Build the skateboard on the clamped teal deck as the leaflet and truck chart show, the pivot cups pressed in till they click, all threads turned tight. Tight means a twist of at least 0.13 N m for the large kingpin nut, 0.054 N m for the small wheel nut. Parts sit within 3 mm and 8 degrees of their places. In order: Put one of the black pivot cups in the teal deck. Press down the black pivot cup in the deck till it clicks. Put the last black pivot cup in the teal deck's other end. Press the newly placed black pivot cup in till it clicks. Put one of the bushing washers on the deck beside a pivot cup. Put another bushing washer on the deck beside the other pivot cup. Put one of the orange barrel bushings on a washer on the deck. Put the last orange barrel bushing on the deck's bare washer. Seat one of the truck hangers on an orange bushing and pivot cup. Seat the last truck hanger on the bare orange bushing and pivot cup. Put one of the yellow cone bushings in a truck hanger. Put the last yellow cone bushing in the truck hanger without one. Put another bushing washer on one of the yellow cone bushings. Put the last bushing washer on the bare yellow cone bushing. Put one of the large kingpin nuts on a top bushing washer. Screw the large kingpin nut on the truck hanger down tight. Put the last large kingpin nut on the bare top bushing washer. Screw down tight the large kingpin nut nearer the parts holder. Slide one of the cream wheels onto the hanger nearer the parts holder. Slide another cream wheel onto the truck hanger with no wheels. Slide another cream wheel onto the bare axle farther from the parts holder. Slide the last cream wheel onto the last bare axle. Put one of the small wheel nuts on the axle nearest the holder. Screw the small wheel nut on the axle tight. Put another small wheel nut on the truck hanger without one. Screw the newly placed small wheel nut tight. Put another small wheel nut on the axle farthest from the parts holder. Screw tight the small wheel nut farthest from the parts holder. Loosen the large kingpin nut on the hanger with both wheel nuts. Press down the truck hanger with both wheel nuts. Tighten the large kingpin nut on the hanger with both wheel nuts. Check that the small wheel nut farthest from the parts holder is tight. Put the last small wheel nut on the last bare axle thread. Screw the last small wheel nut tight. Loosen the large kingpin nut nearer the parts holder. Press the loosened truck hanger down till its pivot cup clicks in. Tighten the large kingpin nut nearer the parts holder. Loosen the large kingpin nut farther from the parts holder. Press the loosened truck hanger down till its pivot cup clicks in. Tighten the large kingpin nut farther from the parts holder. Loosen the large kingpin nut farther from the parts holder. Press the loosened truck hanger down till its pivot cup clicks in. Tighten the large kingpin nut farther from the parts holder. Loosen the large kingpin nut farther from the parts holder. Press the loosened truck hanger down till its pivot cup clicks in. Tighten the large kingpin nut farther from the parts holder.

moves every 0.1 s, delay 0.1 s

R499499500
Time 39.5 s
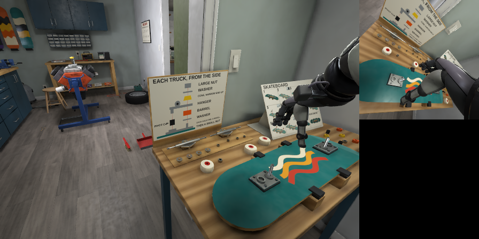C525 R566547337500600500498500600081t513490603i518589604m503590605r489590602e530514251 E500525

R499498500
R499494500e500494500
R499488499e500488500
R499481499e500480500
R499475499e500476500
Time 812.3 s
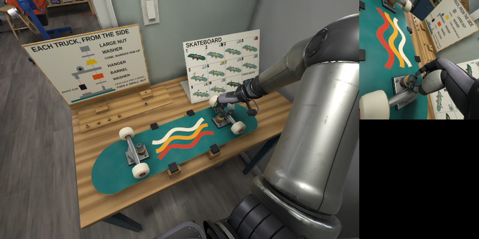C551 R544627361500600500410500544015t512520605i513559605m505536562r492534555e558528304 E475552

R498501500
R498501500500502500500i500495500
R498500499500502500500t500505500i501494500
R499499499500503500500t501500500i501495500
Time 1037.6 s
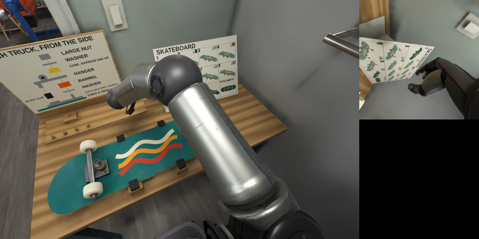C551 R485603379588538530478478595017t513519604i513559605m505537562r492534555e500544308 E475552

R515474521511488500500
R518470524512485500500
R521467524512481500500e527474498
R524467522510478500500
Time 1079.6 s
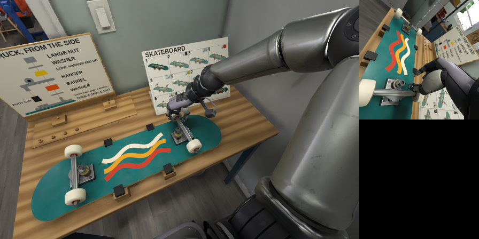C551 R499613340500600500400500508015t513520605i513559605m505536562r492534555e556519296 E475552

R499525501
R499508499
R499501498
hold
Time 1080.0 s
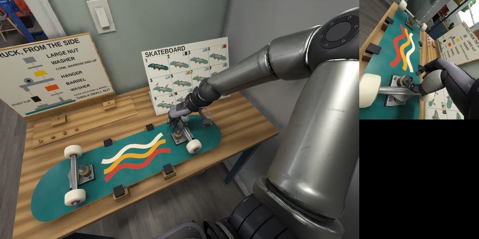C551 R499622340501600500400501508015t513520605i513559605m505536562r492534555e556525302 E475552

hold
R499503500500513500500
R498506500500525500500
R498510499500525500500
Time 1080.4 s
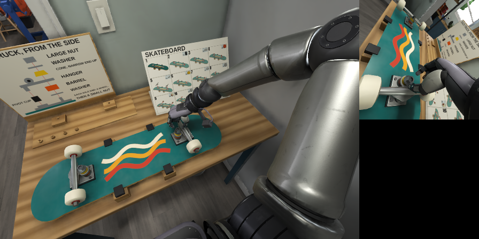C551 R499623340500600500401500514015t513520605i513559605m505536562r492534555e556525302 E475552

R499512499501517500500
R499510499
hold
hold
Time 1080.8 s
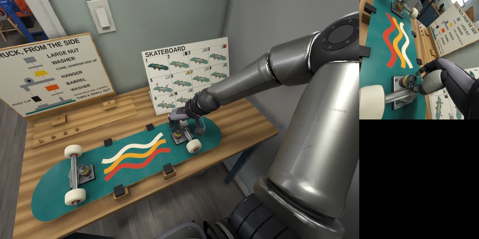C551 R499627340500600500406500533015t513520605i513559605m505536562r492534555e558527302 E475552

R499499499500500500500
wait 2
R500500500t500506500i500495500
R499501500500501500500
R499501499500502500500t500506500i500495500
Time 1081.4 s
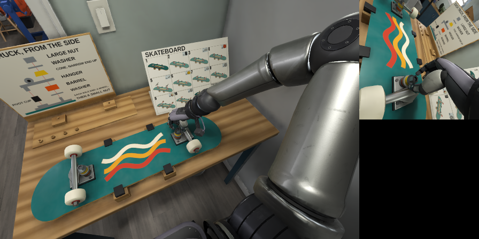C551 R499627340500600500406500533014t513521605i513558605m505536562r492534555e558527302 E475552

Rt500506500i500495500
R499500499500502500500t500501500i500495500
R499499499500505500500i500495500
R499500500500522500500t500504499i500498499
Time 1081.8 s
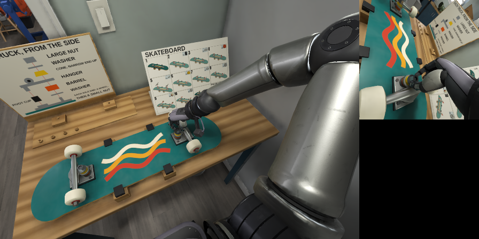C551 R499627340500600500406500535007t512525605i513553606m505536562r492534555e558527303 E475552

R499500500500540500500t501511497i501494498
R500500499500556500500t502516495i502489496m500500498r500500497e499498499
R500499499500564500500t503519494i502487495m500500497
R500499499500567499500e479500509
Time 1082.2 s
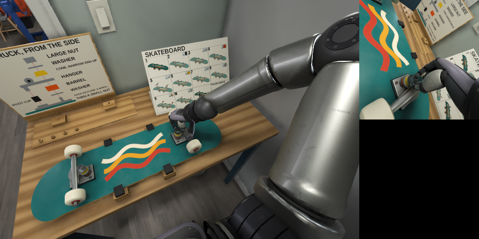C551 R498627340500600500425500566006t511525605i513551605m505536562r492534555e558526302 E475552

R500499499500568499500m500500497r500500498
R500499499500568499500t504517495m500500497r500500498
R499499499501568499500r500500498
R499499499501568499500
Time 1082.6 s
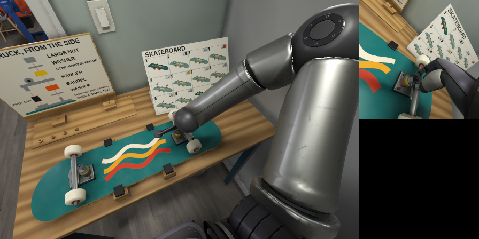C551 R499627340500600499492501600005t511526605i513550605m505536558r492534551e549526305 E475552

R499499499501569499500i502488496m500500497r500500498
R499499499500569500500
R498499499500569500500
R498500499500568500500m500501498r500501498
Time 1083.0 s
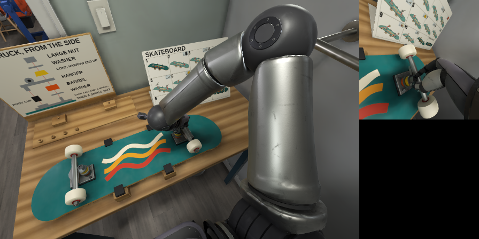C551 R500627340500600500565500576005t511526605i513550605m505536555r492534549e533528309 E475552

R498500499500568500500
R498499499500568500500
R498499499500569500500
R498499500500569500500t504517494r500501499
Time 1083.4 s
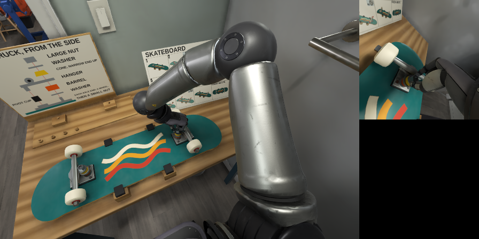C551 R499627340500600500600500508005t511527605i513551605m505537553r492535547e526535313 E475552

R498499500500569500500
R499499500500568500500
R499499500500565500500e524519511
R499499500500546500500
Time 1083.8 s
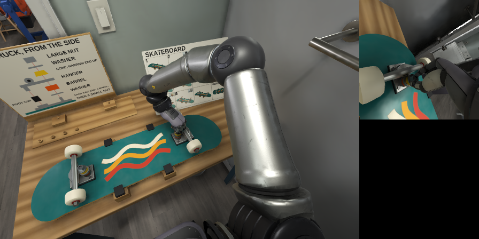C551 R499627340500600500576500435005t512528605i513552606m505537553r492536546e527541316 E475552

R499499500500525500500
Rt503515495i502486495
R499499499
hold
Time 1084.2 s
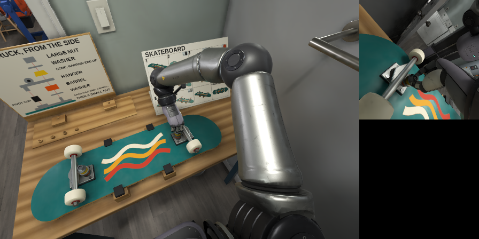C551 R499627340500600500544500410005t512528604i513552606m505537553r492536546e532545318 E475552

hold
Rt502508498i501493498
R500499499500494500500t500501500i500500501
R500498499500476500500t500498500i500501500
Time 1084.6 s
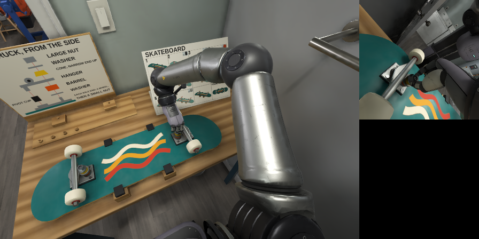C551 R499627340500600500544500410005t512528605i513552606m505537553r492536546e532545319 E475552

R500498499500456500500t500497500i500502500
R500498499501441500500t500496500i500503499
R499499499501434500500t500494499i500506499m500500502r500499502
R499499498500432500500m500498503r500498505
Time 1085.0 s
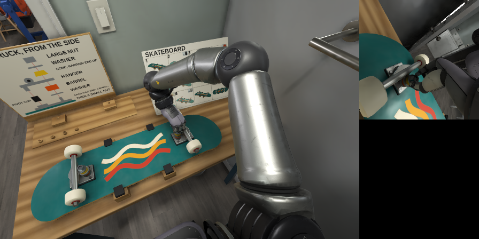C551 R499627340499600500575500434009t512524605i513555606m505537553r492536546e530543317 E475552

R500499499500432500500t501497500i500502500m500498506r500497506
R500499499500433499500m500499506r500498505
R500499499500433499500m500500505r500500504
R499499499500433500500m500501503r500501503
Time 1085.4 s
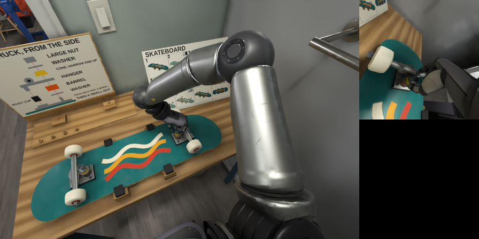C551 R499627340499600500600501506015t512520604i513559605m505535558r492533552e529537314 E475552

R499499499500433500500m500500502
R499499499500433500500m500501502
R499499499500432500500r500500501
R499499499500432500500
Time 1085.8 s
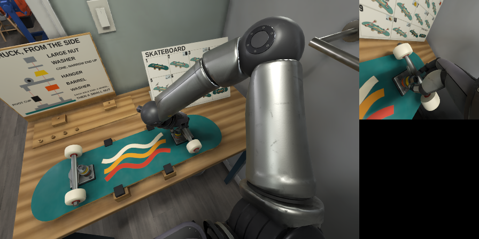C551 R499627340500600499567501574015t513520605i513559605m506536561r492534555e537531311 E475552

R499499499500432500500
R499499498501433500500
R499499498501433501500
R499499498500432501500
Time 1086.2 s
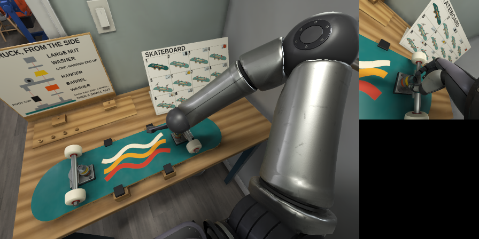C551 R499627340501600499495501600015t513520605i513559605m506537562r492534556e552529307 E475552

R498499499500432500500
R498499499501432500500
R498499499501432500500
R499499499500433500500
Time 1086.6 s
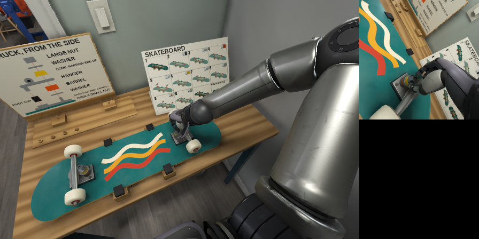C551 R498627340501600500426500568015t513520605i513559605m506537562r492534556e559527302 E475552

R501499499499436500500
R501499498499454500500
R501499498499475500500
hold
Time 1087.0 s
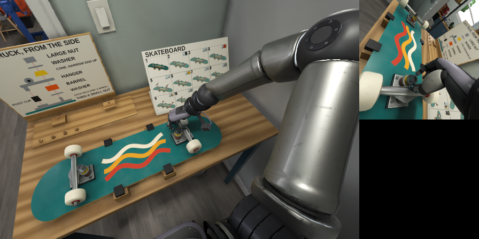C551 R499627340500600501400500502015t513520605i513559605m506537562r492534556e554528305 E475552

hold
hold
hold
R499500499t500506500i500495500
R498501499500501500500
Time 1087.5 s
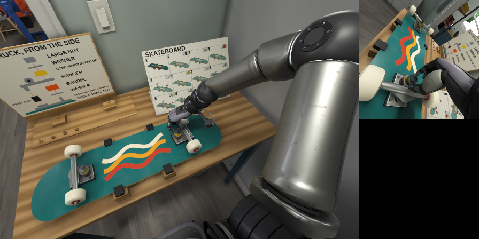C551 R499627340500600500400500495015t513520605i513559605m506537562r492534556e553528306 E475552

R498501499500502500500t500506500i500494500
Rt500505500i501494500
R499499499500502500500t500500499i501494500
R499499499500505500500i501494500
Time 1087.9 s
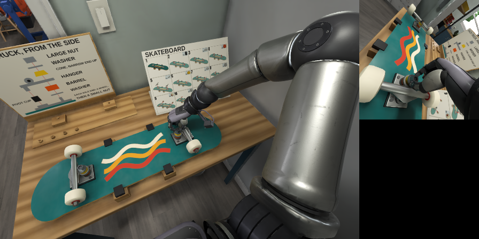C551 R499627340500600500400500496008t513525605i513553606m506537562r492534556e553528306 E475552

R499500499500516500500t501509498i501493498
R500500499500528500500t502521493i503483492m500500498r500500498
R500500499500539500500t504532487i505474486m500500497
R500499499500545500500t505533485i505473485r500500497
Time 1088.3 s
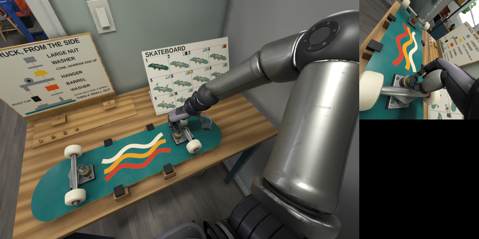C551 R499627340500600500401500511006t512525605i514550606m506537562r492534555e555528304 E475552

R500499499500548500500m500500497
R500499499500549499500t507531485m500500497r500500498e517507497
R500499499500549499500r500500498
R500499499500549499500m500500497r500500498
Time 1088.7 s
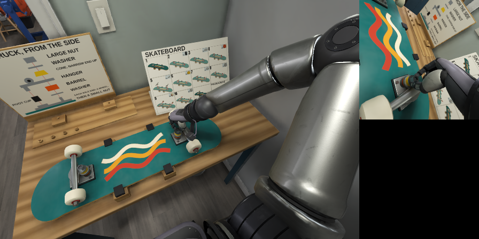C551 R498627340500600500420500560004t510526604i513549605m506537558r492534552e560527302 E475552

R500500499500549500500
R500499499500549500500t508530486m500500497r500500498
R500499499501549500500
R500499499501549499500
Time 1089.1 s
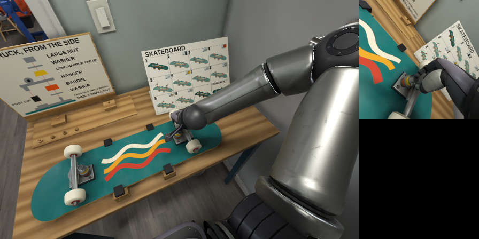C551 R499627340500600499465501594004t510527604i513550605m506537555r492534550e560531305 E475552

R499499499501549499500m500501498r500501498
R499499499500549499500
R499499499500549500500
R499499499500549500500
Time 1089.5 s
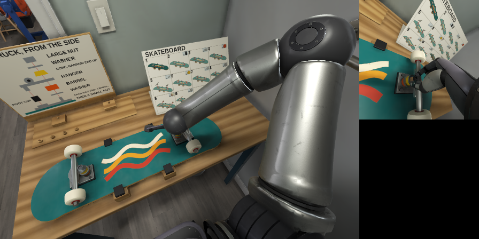C551 R499627340500600500521500598005t511527604i513550605m506538553r492535548e548530309 E475552

R499499498500549500500r500501499
R499499498500549500500
R498499499500549500500
R498499499500549500500
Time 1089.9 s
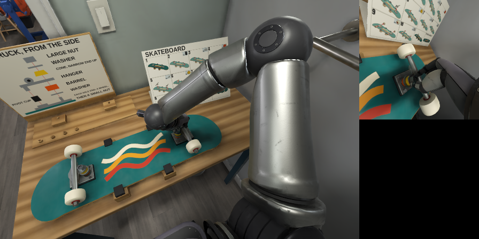C551 R499627340500600500570501571005t511527604i513550605m506538553r492536547e537532312 E475552

R498499499500549500500t508531485
R498499499500549500500
R498499499500549500500
R498499499500548500500
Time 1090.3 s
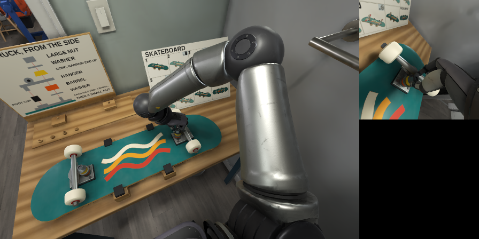C551 R499627340499600500598501522005t512527604i513550605m506538553r492536547e530536314 E475552

R498500499500548500500
R498500500500549500500
R499499500500549500500t505529486
R499499500500549500500
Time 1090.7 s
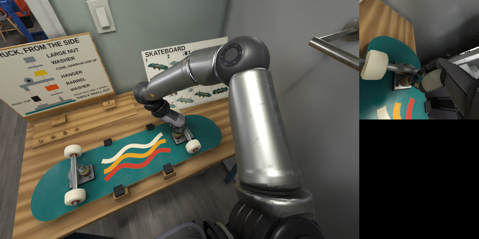C551 R499627339500600500594500467004t515528604i513551605m506538553r492536547e529541317 E475552

R499499500500549500500
R499499500501547500500
R499499500501534500500
Rt503529486i506472485
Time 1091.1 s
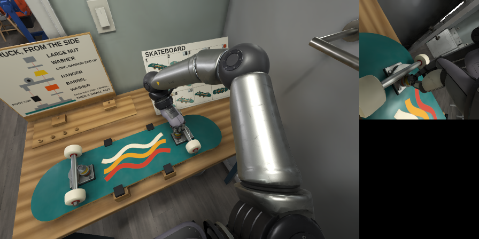C551 R499627339500600500562500422004t515527604i513550605m506538553r492536547e532545319 E475552

hold
hold
hold
R499499500500496501500t503523491i504478490
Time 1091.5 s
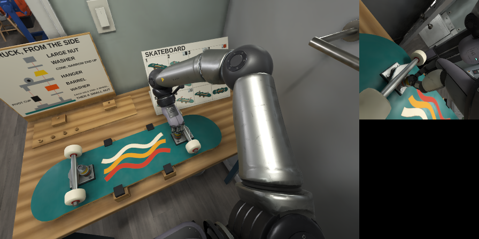C551 R499627340500600500549500413004t514528604i513551605m506538553r492536547e533546319 E475552

R499499500500491501500t501508498i501492498
R499499500500487500500t500499500i500501500
R500499500500486500500t500498500i499502500
R499499499500486500500t500496500i500502500
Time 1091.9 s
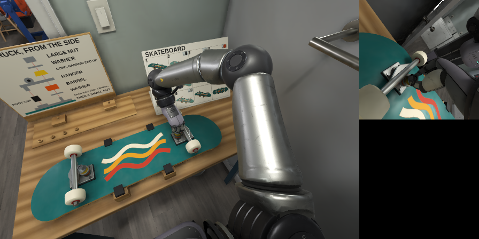C551 R499627340499600500556500417006t514527605i513552606m506538553r492536547e533546319 E475552

R500499499500483500500t500495500i500503500
R500499499500470500500t499494500i500505499m500499504r500499504
R500499499501454500500i500505499m500499503r500498505
R500498499501442500500i500503500m500499507r500498506
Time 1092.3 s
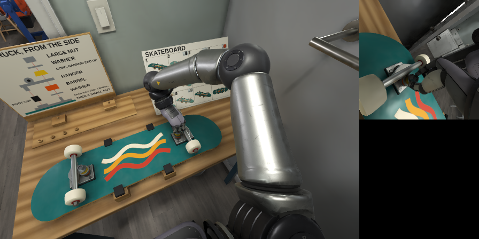C551 R499627340499600500572500430012t514522605i513556606m506538553r492536547e531545318 E475552

R499498499501437500500m500499506r500499505
R500498499500436499500i500499500m500500505
R499499499500435499500r500500502
R500499499500435499500m499500502r500500501e511479489
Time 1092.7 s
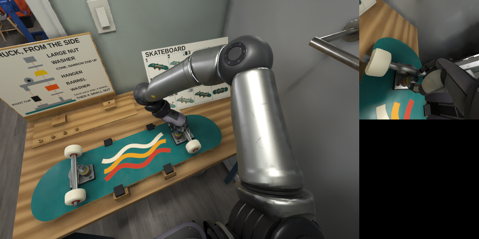C551 R499627340499600500600501492016t513520604i513559606m506536560r492534554e530540316 E475552

R499499499500436500500r500500501
R500499499500436500500
R499499499500439500500
R499499498500456500500
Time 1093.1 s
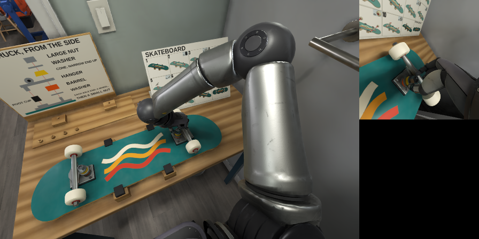C551 R499627340500600499579501561015t513520604i513558605m505536562r492534555e535534313 E475552

hold
hold
R499500499500498500500
hold
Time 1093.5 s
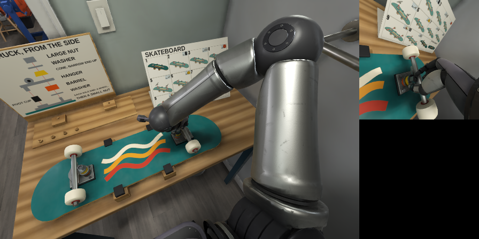C551 R499627340500600499550501587015t513520604i513558605m505536562r492534555e541531311 E475552

hold
hold
R500499500501501500500t500505500i500496500
R500500500500502500500
R500500500500502500500i500496500
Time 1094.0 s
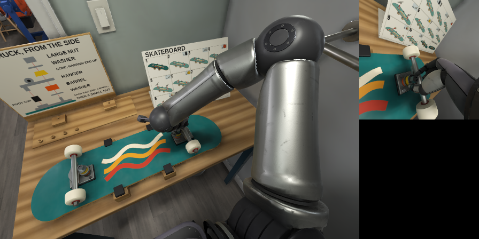C551 R499627340500600499549501587014t513520604i513558605m505536562r492534555e541531311 E475552

R500500500500502500500t499504500i500495500
R500499499500502500500t499504500i500495500
R500499499500504500500t499499500i500495500
R500499499500513500500i501495500
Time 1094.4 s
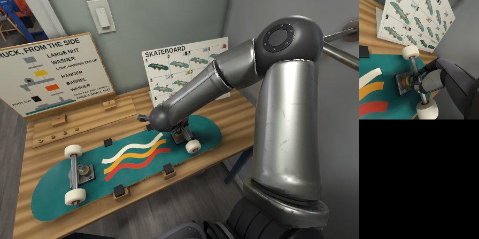C551 R499627340500600499551501586007t513524605i513552605m505536562r492534555e541531311 E475552

R500500499500523500500t500508498i501493498
R499500498500532500500t502521493i503484493m500500498r500500498
R498499498500535499500t504531487i505475487m501500497
R499499498500527499500t505532485i505473485r500500497
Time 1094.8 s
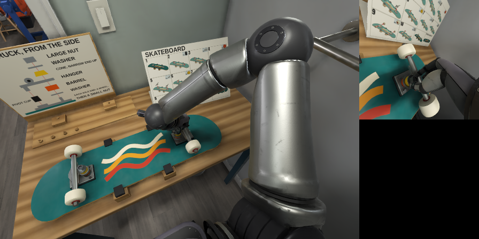C551 R499627340499600499568501573006t511525604i514550605m505536562r492534555e538532312 E475552

Rt507531486m500500497
Rm500500497r500500498
Rt510530486r500500498
Rm500500497r500500498
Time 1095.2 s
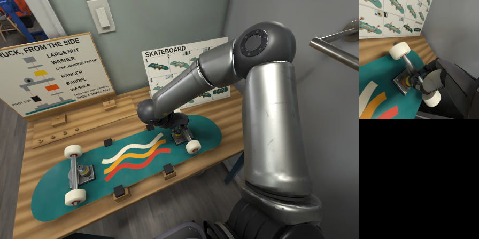C551 R499627340500600499583500555004t508527604i514549605m505536558r492534552e534534313 E475552

hold
R500499498500503500500t510530486m500500497r500500498
R500499498500508500500
R499499498500513500500
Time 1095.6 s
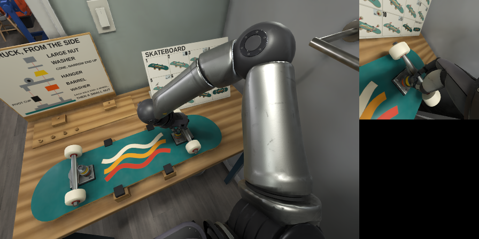C551 R499627340500600499584500554004t509527604i514550605m505536555r492534550e534534313 E475552

R499499498500515500500t511530486m500501499r500501498
R499499499500513500500
hold
R499499499501504500500
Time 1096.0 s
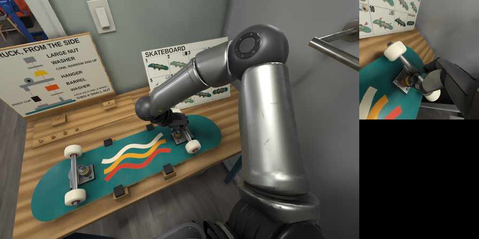C551 R499627340500600499592500540004t511527604i514550605m505537553r492535548e532535313 E475552

Rm500501499r500501499
hold
hold
R499499499500507500500
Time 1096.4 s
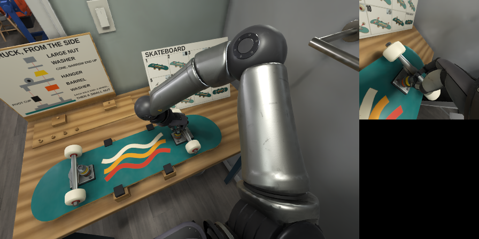C551 R499627340500600500592500538005t511527604i514550605m505538553r492536547e532535314 E475552

R499499499500514500500
R499499499500520500500t511531485
R499499499500520500500
R499499499500515500500
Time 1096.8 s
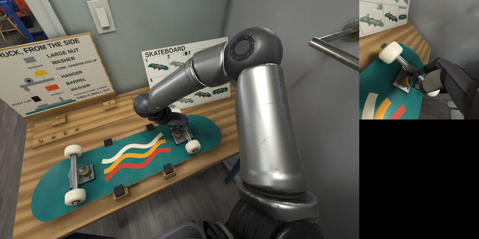C551 R499627340500600500597500524005t511527604i514550605m505538553r492536547e531536314 E475552

hold
hold
hold
R499499499500507500500
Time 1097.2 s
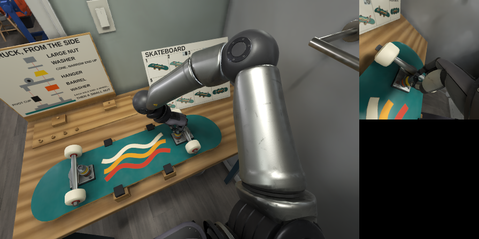C551 R499627340500600500599500515005t510527604i514550605m505538553r492536547e530538315 E475552

R499499499500513500500t513531485i505474486
R499499499500517500500
R499499499500518500500
R499499499500513500500
